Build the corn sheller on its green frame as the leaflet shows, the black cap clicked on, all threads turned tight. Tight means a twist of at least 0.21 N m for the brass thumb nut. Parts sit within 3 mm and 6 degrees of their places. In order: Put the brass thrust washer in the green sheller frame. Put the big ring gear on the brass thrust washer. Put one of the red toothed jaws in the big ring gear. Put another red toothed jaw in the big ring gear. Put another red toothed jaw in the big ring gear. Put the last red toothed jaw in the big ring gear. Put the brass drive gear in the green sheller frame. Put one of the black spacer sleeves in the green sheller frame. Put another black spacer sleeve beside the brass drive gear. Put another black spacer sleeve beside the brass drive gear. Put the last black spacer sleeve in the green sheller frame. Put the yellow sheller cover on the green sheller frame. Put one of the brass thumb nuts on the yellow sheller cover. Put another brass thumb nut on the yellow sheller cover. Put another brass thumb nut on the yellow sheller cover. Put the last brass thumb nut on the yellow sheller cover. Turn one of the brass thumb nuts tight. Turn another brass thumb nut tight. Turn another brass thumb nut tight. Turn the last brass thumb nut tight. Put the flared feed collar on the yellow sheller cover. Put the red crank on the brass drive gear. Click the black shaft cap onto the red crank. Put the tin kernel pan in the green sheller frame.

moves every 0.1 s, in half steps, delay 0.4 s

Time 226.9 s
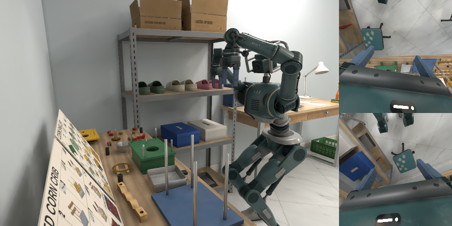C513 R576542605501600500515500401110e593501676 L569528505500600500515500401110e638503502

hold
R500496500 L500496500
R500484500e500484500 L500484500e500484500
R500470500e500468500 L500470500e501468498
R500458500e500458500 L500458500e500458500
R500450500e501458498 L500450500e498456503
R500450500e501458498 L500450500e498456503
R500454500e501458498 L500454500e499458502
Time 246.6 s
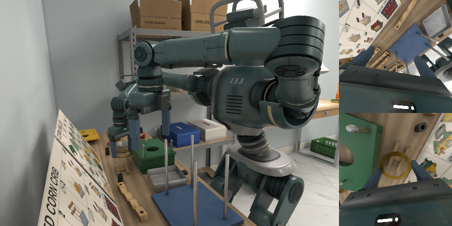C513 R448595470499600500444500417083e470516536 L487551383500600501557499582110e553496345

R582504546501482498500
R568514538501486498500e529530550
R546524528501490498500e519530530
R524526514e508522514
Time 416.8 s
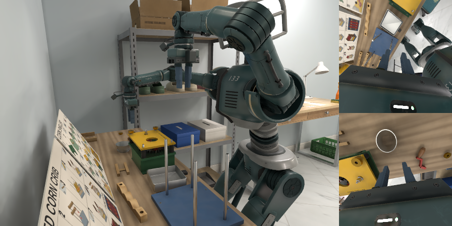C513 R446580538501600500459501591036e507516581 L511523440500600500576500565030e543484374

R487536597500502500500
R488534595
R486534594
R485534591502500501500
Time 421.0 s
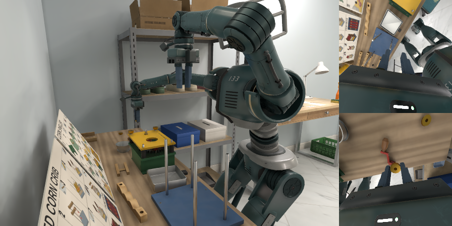C513 R449587575501600501460500592026e521522595 L511523440500600500576500564030e543484374

R548482408
R548492408500498500500
R548496408
R548500408
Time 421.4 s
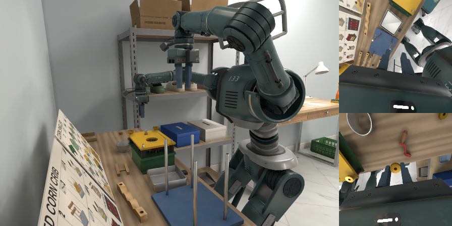C513 R459577557501600501460500592026e522518596 L511523440500600500576500564030e543483374

R548500408
R550500409e463480460
R550500409e462474454
R548500408
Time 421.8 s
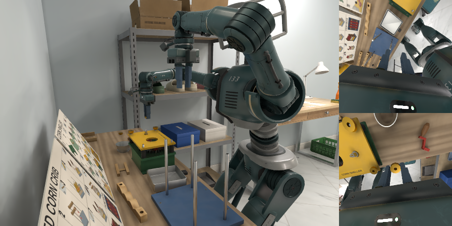C513 R469574536500600501459499591026e518515593 L511523440500600500576500564030e543484374

R548500408
R548500408
R548500408498498499500
R550500409
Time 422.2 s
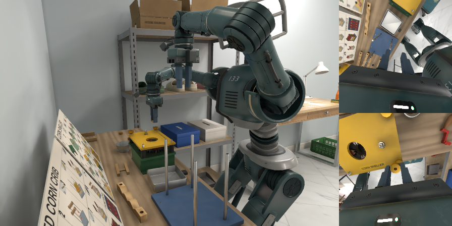C513 R480574516500600501459499591026e510511584 L511523440500600500576500564030e543483374

R549502410e468482416
R541510424
R531520440
R518524466
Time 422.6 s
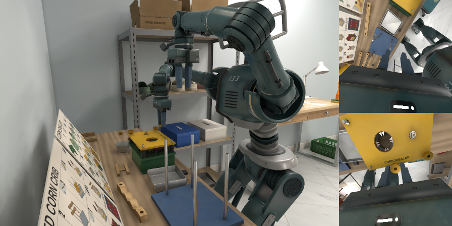C513 R491574495501600501459499591026e500508569 L511523440500600500576500564030e543483374

R504522489
R500514500
hold
hold
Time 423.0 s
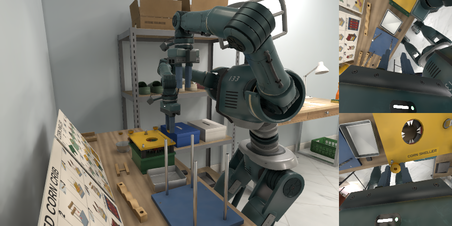C513 R500576478501600501458500591026e494506552 L511523440500600500576500564030e543484374

hold
hold
R497504501
R497508501
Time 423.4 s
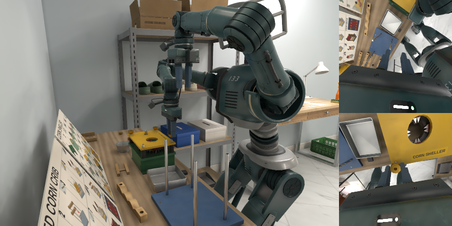C513 R501580477501600500458500591026e494508550 L511523440500600500576500564030e543483374

R500512500
R500514500
R500514500
R500514500
R500510500
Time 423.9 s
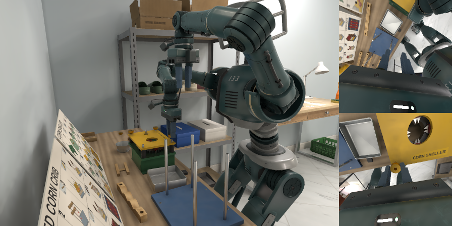C513 R500581477501600500458500591026e493508550 L511523440500600500576500564030e543484374

hold
hold
R500502500
R500504500500500500510
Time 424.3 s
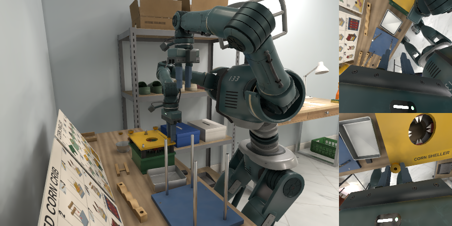C513 R500584477501600500458500591026e493510550 L511523440500600500576500564030e543484374

hold
R500502500
hold
R500496500
R500468500
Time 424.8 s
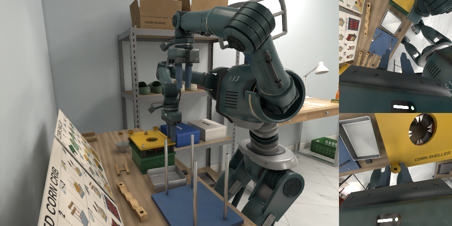C513 R500584477501600500458500591032e493510549 L511523440500600500576500564030e543484374

R498440503
R486432520501502503500
R471444541
R455476564500504504500e526492566
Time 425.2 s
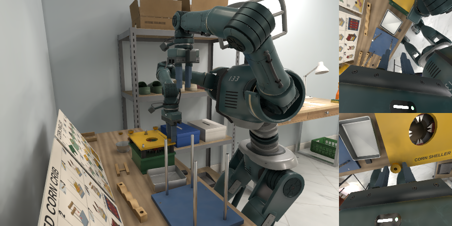C513 R500584477501600500458500591036e493510549 L511523440500600500576500564030e543484374

R443508580499506506500e528508577
R440524585499506506500
R438526584498506508500
R438524584499506509500
